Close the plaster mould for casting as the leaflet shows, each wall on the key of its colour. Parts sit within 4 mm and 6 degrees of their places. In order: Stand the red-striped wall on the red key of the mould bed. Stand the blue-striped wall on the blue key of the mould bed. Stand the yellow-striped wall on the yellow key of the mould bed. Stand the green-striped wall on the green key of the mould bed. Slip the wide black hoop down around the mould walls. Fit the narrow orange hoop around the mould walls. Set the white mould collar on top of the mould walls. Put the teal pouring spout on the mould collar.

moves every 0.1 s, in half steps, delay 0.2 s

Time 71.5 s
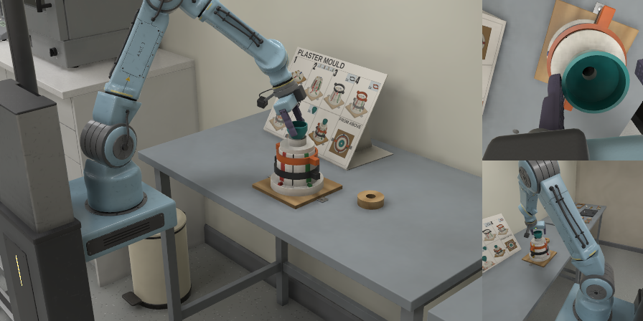C525 R534677687538591486465500406067e446586696

R500464506500500500505
R496446502
R476440496
R439450488
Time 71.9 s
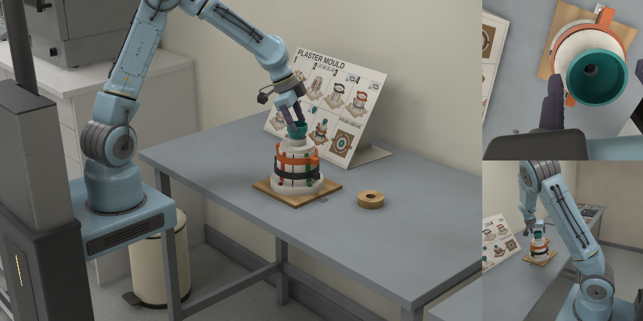C525 R534672688538591486465500406071e443584694

R421464485
R423474485
R443484488
R459490491
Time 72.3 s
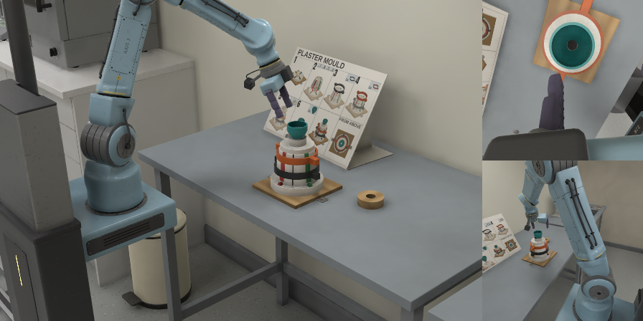C525 R521662686539591486465501406072e428577685

R476494496
hold
R498500500
hold
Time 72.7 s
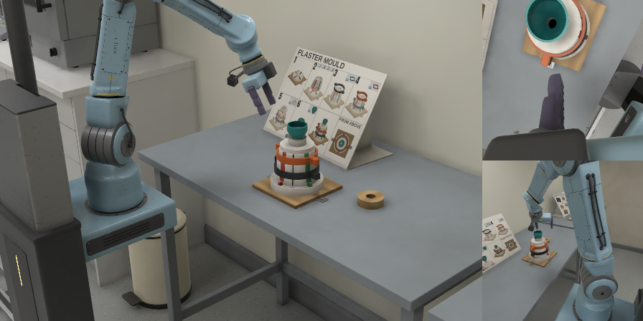C525 R514659684539591486465501406072e423575680

hold
hold
hold
hold
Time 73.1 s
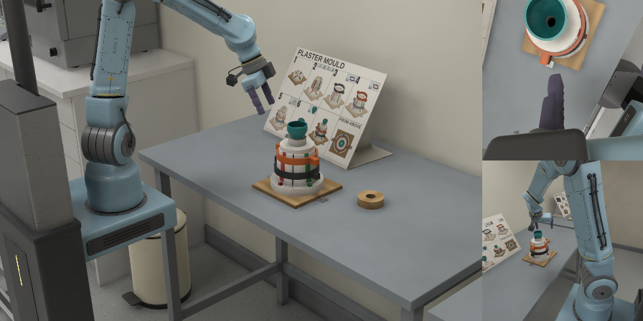C525 R514660684538591486465500406072e423575680

hold
hold
hold
hold
